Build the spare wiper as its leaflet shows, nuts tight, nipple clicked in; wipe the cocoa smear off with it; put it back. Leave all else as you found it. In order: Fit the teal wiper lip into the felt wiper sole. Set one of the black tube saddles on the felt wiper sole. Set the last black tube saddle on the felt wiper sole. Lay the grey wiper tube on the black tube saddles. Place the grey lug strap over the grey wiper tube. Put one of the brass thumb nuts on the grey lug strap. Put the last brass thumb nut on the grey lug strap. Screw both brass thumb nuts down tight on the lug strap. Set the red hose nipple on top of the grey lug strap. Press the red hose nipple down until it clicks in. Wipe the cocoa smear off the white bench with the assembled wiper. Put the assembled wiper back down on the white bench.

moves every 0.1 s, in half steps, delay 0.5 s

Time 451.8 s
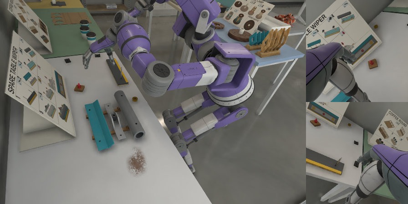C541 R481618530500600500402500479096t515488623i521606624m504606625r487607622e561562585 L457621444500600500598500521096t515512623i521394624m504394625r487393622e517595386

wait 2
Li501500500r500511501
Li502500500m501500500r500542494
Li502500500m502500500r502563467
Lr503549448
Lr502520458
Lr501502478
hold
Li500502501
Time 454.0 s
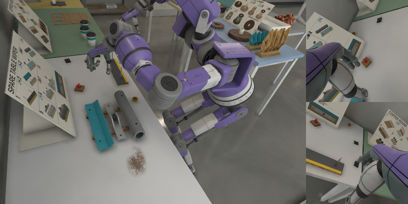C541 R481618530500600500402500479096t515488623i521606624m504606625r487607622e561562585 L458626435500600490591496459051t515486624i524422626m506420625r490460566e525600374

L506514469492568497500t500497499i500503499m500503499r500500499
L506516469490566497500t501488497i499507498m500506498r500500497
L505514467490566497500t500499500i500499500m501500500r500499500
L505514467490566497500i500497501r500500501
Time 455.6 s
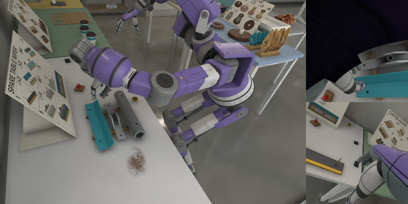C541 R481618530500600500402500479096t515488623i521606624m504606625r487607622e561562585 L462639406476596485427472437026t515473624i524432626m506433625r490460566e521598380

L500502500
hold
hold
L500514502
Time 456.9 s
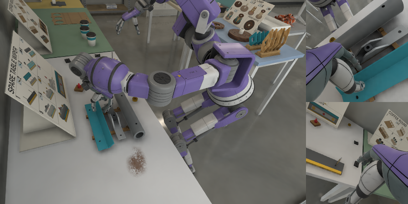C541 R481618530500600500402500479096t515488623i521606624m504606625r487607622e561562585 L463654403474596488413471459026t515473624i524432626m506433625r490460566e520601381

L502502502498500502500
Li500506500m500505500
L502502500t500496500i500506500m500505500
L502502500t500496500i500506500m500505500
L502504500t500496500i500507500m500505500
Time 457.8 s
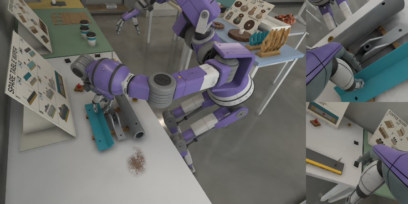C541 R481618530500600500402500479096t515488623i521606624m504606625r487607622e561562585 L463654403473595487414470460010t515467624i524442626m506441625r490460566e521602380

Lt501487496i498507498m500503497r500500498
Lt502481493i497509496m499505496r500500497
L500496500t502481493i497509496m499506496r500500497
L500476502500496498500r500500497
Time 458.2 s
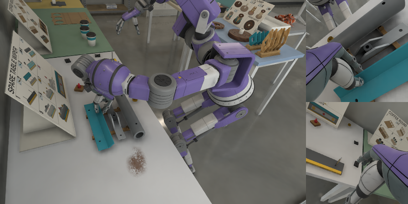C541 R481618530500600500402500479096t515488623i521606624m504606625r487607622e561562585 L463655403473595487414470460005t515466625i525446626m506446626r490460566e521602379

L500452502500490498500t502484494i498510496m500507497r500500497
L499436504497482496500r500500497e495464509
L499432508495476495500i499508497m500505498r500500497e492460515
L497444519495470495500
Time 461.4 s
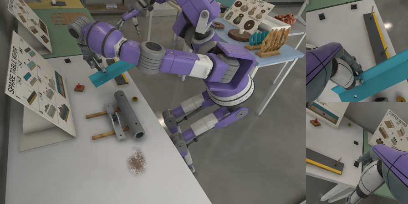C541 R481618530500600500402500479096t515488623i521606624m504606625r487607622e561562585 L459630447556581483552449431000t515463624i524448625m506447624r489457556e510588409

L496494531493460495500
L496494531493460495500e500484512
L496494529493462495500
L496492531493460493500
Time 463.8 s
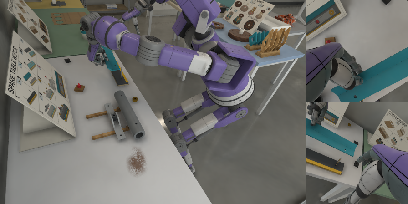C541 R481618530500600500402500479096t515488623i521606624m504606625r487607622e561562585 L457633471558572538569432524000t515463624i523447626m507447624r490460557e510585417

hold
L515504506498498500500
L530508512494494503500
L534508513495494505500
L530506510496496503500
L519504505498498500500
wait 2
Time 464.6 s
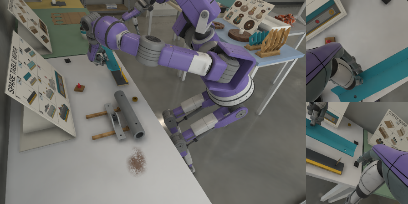C541 R481618530500600500402500479096t515488623i521606624m504606625r487607622e561562585 L459634472557573538569433525000t515463624i523447626m507447624r490462558e510585414

L500500500500500500500
hold
hold
L498504500
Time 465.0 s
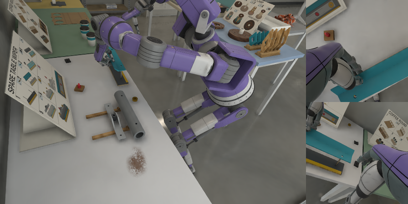C541 R481618530500600500402500479096t515488623i521606624m504606625r487607622e561562585 L465635474555575537570435529000t515463624i523447626m507447624r490462558e511584410

L498508500
L500510500
L500510500
L500512500
L500512502
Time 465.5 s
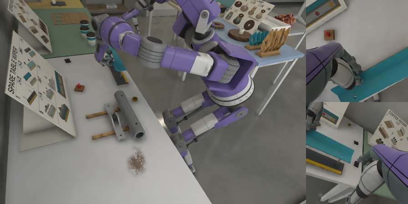C541 R481618530500600500402500479096t515488623i521606624m504606625r487607622e561562585 L464636474555575537570435529000t515463624i523447626m507447624r490462558e511584411

L500508500
hold
hold
hold
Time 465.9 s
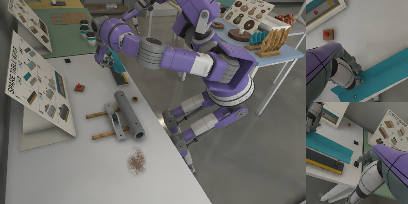C541 R481618530500600500402500479096t515488623i521606624m504606625r487607622e561562585 L464638474555575537570435529000t515463624i523447626m507447624r490462558e510585410

L500520500
L500540500
L500552500498500500500
L500550500
L500548500
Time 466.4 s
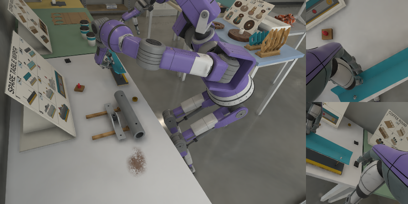C541 R481618530500600500402500479096t515488623i521606624m504606625r487607622e561562585 L464639474555575537570435529000t515463624i523447626m507447624r490462558e510586410

L500542500
L500524500
hold
hold
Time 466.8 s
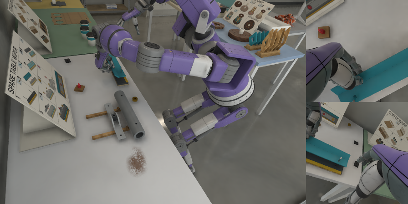C541 R481618530500600500402500479096t515488623i521606624m504606625r487607622e561562585 L464648474555575536570435530000t515463624i523447626m507447624r490462558e510591410

L500500500t502487495i498507497m500502499
L500500500500498500500t501495499i499502499m500501500
Lt500501500i500499500m500499500
L498498498t500501500i500499500m500499500
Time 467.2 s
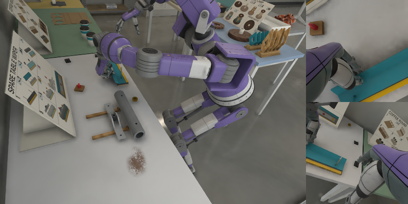C541 R481618530500600500402500479096t515488623i521606624m504606625r487607622e561562585 L464655474555575536570435530000t515463624i523448626m507447624r490462558e509594410

L491490495t500501500i500498500m500498500
L483482492500502500500t500502500i500498500m500497500
L479480491t500505500i500493500m500494500r500500501
L479482491i500492500m500493500r500499504
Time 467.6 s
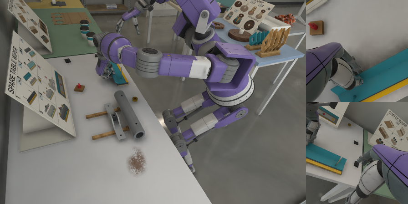C541 R481618530500600500402500479096t515488623i521606624m504606625r487607622e561562585 L464655474554576537570435531003t515464624i523446626m507446625r490462558e509594410

L487488494m500495501r500499505
Li501497500r500499505
Lm499499501
Lr500499502
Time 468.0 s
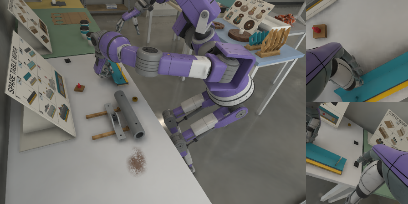C541 R481618530500600500402500479096t515488623i521606624m504606625r487607622e561562585 L461652472555575536570435530009t515467624i523443626m507442624r490462559e509593412

hold
Rr500499500
Ri501500500m501500500r500480501
Ri502500500m502500500r501448487
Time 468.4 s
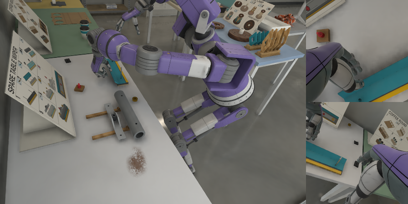C541 R481618530500600500402500479096t515488623i521606624m504606625r487607622e561562585 L460650472555575536570435530018t515470624i524437626m507437625r490461565e509593413

Ri502500500r502439457
Rr502461448
Rr502488463
Rr501499488
Rr500500495
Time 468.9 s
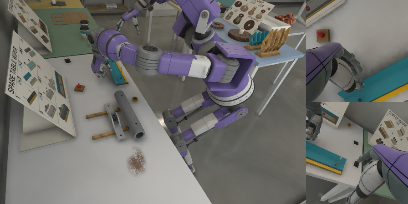C541 R481618530500600500402500479096t515488623i522605624m505606625r488579621e561562585 L460650472554576536570435530018t515470624i524437626m506437626r490460566e509593413

Rt500503501i500494501m500497500 L500496500
Rt500508501i500489501m500492500 L500474500500500502500
R500500500500498500500t500512501i500486500m500488500 L500450500499500504500
Rt500512500i501488500m500488500 L503426493497500505500e507450495
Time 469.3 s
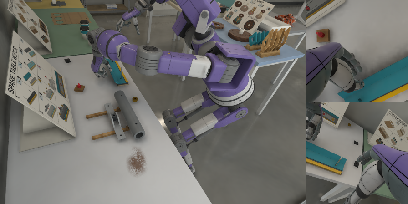C541 R481618530500600500402500479096t515488623i523606624m506606625r490540569e561562585 L460650472554576536570435530018t515470624i524437626m506437626r490460566e509593413

Rt500511500i501488500m500488500 L508412483495498507500
Rt500512500i500487500m501488500 L516416457492498511500
Rt500514500i500490500m501488500 L528432429488500516500
Rm500490500 L535462406486500518500
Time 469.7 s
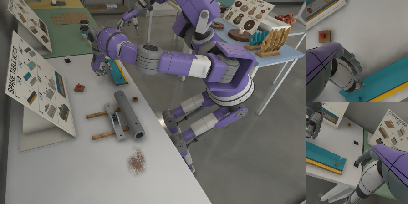C541 R481618530500600500402500478085t515496624i523593625m506598625r490540566e561562585 L460645472553576536571436530018t515470624i524437626m506437626r490460566e509590412

Rt500503500m500495500 L541488393486500518500e551470394
Rt500502500m500497500 L544504387486498518500e559482393
Rt500506499i499496499m500497499r500500499 L545506389486498518500e563490402
Rt500501500i500499500m500499500r500501500 L543506389486500518500e570492409
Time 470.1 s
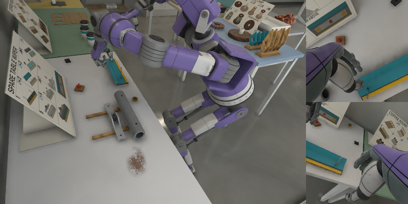C541 R481618530500600500402500478053t515512624i524578625m507582625r490540566e561562585 L463628463546583532576445535018t515470624i524437626m506437626r490460566e514578403

Rt500500501i500501500 L544508385484500518500
Rt500498500 L545510389484500518500
L543508389484500518500
Rr500499500 L543508389486498518500
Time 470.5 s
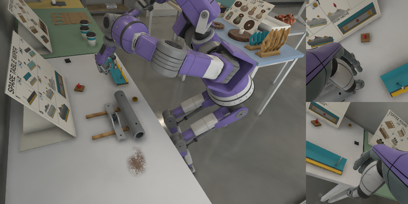C541 R481618530500600500402500478043t515518624i524575625m506576625r490540566e561562585 L471627439532592524582460540018t515470624i524437626m506437626r490460566e526574380

L545508389486498518500
L543508393486500518500
L538508400486500516500
L531506421488498512500
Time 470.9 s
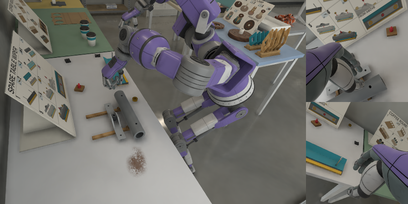C541 R481618530500600500402500478043t515518624i524576625m506576625r490541566e561562585 L480629413518597513587478544018t515470624i524437626m506437626r490460566e544576361

L521504449493498507500
L510504472497500505500
hold
L500500500
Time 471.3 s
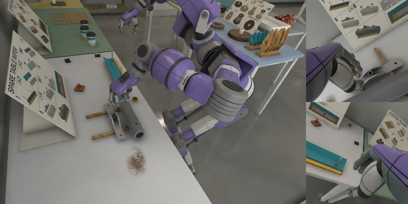C541 R481618530500600500402500478044t515517624i524576625m506576625r490540566e561562585 L489631389504600504589495546018t515470624i524437626m506437626r490460566e566584348

hold
hold
R496500503 L500500500
R489498508498500502500e495514507
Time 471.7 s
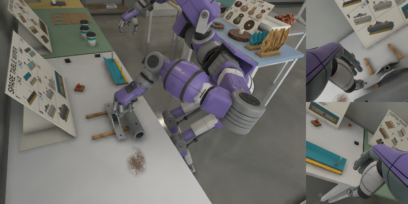C541 R481618530500600500402500478044t515517624i524576625m506576625r490540566e561562585 L491632382499600500589500546018t515470624i524437626m506437626r490460566e573588346

R476496514499500506500e490532516
R463496521497500508500e482546519
R451500527497500508500e475558522
R444504534497500508500e467574523
R436512535497500508500e458588520
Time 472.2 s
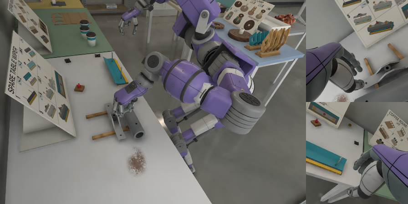C541 R480618530500600500402500478044t515517624i524576625m506576625r490540566e560563586 L491632382500600500589500546018t515470624i524437626m506437626r490460566e573588346

R432522536497502508500e455590512
R428532533499502506500e446598504
R429540524e438602493
R429552514502500500500e433600481
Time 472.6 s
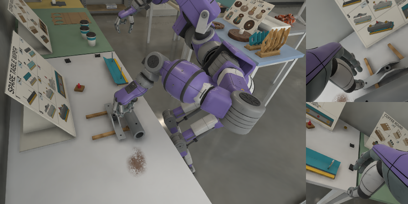C541 R470618536493600497403493478044t515517624i524576625m506576625r490540566e555576590 L491632382499600500589500546018t515470624i524437626m506437626r490460566e573588346

R434560503502500498500e437592473
R438562491503498495500
R447560481503496493500
R456554472505494493500e443560454
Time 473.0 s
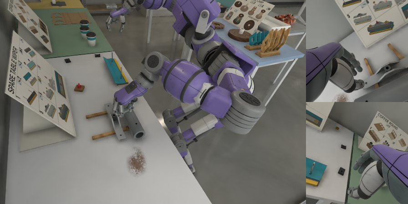C541 R455624543490599496403489479044t515517624i524576625m506576625r490540566e544597591 L491632382500600500589500546018t515470624i524437626m506437626r490460566e573588346

R465550467505494491500e451554454
R473540469505494493500e462538461
R480532475503496495500e471528468
R487520482502498498500
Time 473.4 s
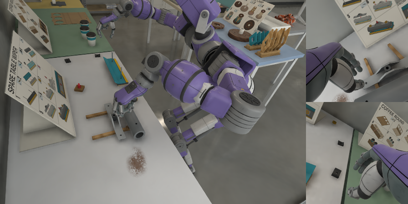C541 R443636542493600496403492478044t515517624i524576625m506576625r490540566e530615584 L491632382500600500589500546018t515470624i524437626m506437626r490460566e573588346

R495510491502498498500
hold
hold
R497514494
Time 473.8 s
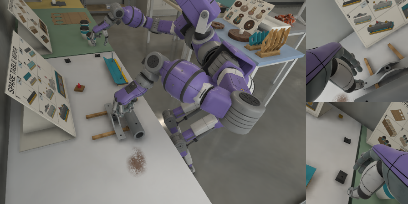C541 R436646536499600499404499473044t515517624i524576625m506576625r490540566e521624575 L491632382500600500589500546018t515470624i524437626m506437626r490460566e573588346

R494530487500500502500
R494538487
R495538491
R497534496
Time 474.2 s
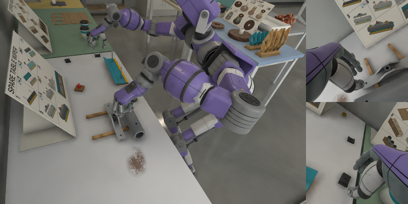C541 R435648534500600500404500472044t515517624i524576625m506576625r490540566e520625574 L491632382500600500589500546018t515470624i524437626m506437626r490460566e573588346

R500528498
R500516500
R500506500
hold
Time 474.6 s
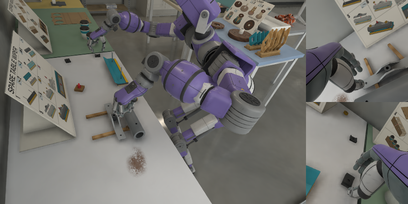C541 R434654532500600500404500472044t515517624i524576625m506576625r490540566e520628572 L491632382500600500589500546018t515470624i524437626m506437626r490460566e573588346

hold
Rt500502500i500498500m500497500
Rt500505500i500496500m500495500
Ri500496500m500495500
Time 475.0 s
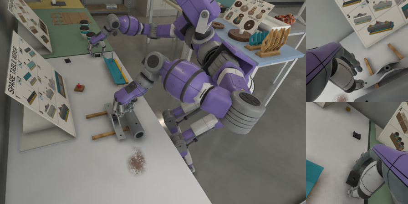C541 R433659532500600500404500472044t515517624i524576625m506576625r490540566e521629572 L491632382500600500589500546018t515470624i524437626m506437626r490460566e573588346

Rt500504500i500496500m500495500
Rt500503500i500496500m500495500
Rt500503500i500496500m500495500
Rt500503500i500496500m500495500
Rt500499500i500496500m500500499
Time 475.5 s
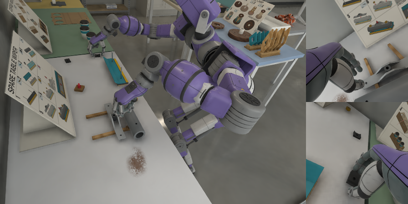C541 R433659532500600500404500472037t515520624i524573625m506572625r490540566e521629572 L491632382500600500589500546018t515470624i524437626m506437626r490460566e573588346

Rt500501500i500501500m500498499
Rt500507499i500499500m500497499r500500499
Rt501512498i499497499m500495499r500500497
Rt501512497i499495498m499494498
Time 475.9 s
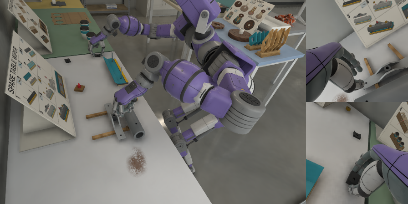C541 R433659532500600500404500472030t515523624i524568625m506567626r490540566e521629572 L491632382500600500589500546018t515470624i524437626m506437626r490460566e573588346

Ri499495499r500500497
Rt500511498i500494499m500492498r500500497
Rm500493498
Rr500501497
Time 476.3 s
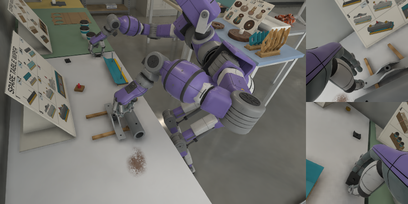C541 R433659532500600500404500472029t515523624i524568625m507567625r490540565e521629572 L491632382500600500589500546018t515470624i524437626m506437626r490460566e573588346

hold
R500496500i499496499r500501497
R500478500
R502454498500498500500
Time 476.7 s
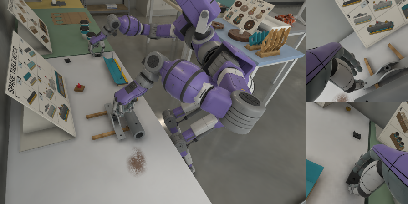C541 R433659532500600500404500472028t515524624i524567625m506566626r490540561e521629572 L491632382500600500589500546018t515470624i524437626m506437626r490460566e573588346

R513430490500496500500r500501498
R526418482500494500500
R544424471500492500500
R563434459500490500500
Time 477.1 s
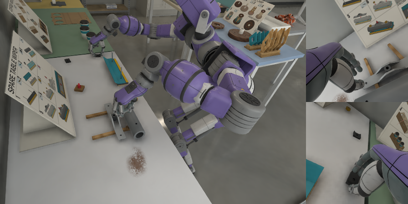C541 R433658532500600500404500472028t515524624i524567625m506566626r490541558e520629572 L491632382500600500589500546018t515470624i524437626m506437626r490460566e573588346

R574450451500490500500
R577462449500490498500
R561484459500492498500
R537500475500494498500
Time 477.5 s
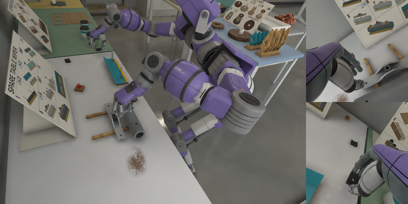C541 R437643529499600500405499469028t515524624i523567625m506566626r490542556e519624573 L491632382500600500589500546018t515470624i524437626m506437626r490460566e573588346

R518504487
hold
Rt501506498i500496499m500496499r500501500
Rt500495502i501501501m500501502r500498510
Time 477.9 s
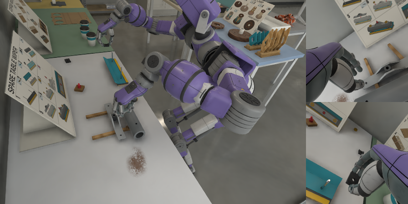C541 R453633518499600501408499462028t515524624i523567625m506566626r490542556e520621576 L491632382500600500589500546018t515470624i524437626m506437626r490460566e573588346

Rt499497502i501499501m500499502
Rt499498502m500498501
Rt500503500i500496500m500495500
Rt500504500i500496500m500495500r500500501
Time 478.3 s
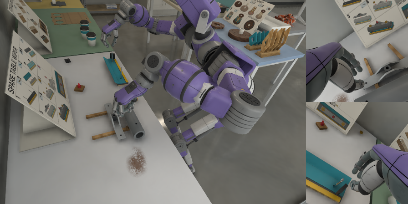C541 R456633516500600500408500460010t516535622i523562624m506559623r490542556e521622576 L491632382500600500589500546018t515470624i524437626m506437626r490460566e573588346

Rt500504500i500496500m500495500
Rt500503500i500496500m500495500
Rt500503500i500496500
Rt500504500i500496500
